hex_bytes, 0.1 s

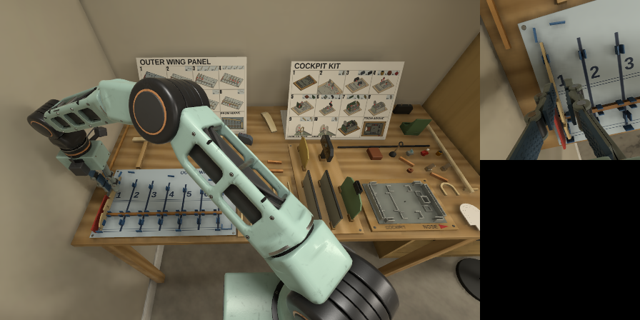R -418 615 383, 0 100 0, 100 0 2, 16. Base. Head -1 52. Camera 1536, 0 78 62, 100 0 0

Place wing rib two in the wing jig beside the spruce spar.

7E090B7EF800800800DF9800800800800800
